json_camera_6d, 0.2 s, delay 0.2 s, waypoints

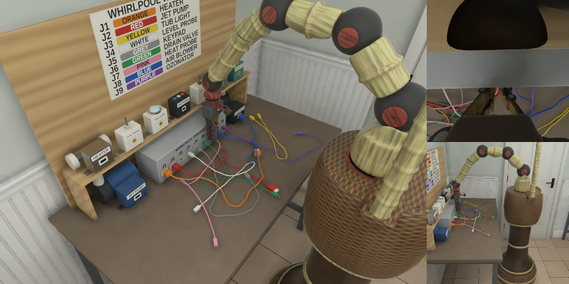R 2 -28 1397, 2 77 63, 60 -52 61, 12. Base. Camera 1777, -1 -77 -64
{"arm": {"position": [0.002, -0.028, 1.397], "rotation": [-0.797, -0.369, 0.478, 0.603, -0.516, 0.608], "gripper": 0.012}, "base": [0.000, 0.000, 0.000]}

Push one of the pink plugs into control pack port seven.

{"arm": {"position": [0.000, -0.029, 1.398], "rotation": [-0.797, -0.384, 0.467, 0.604, -0.517, 0.606], "gripper": 0.000}, "base": [0.000, 0.000, 0.001]}
